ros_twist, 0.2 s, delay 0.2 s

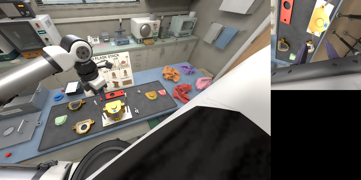R 556 -52 267, 1 -1 -100, -93 -35 -1, 47. Base. Camera 235 -44 610, 55 -37 -75, -56 -83 0

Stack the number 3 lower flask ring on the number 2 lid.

twist: {linear: {x: 0.036, y: 0.176, z: -0.146}, angular: {x: -0.03, y: 0.00, z: 0.06}}
gripper: {position: 0.102}
cmd_vel: {linear: {x: 0.000, y: 0.000}, angular: {z: 0.00}}
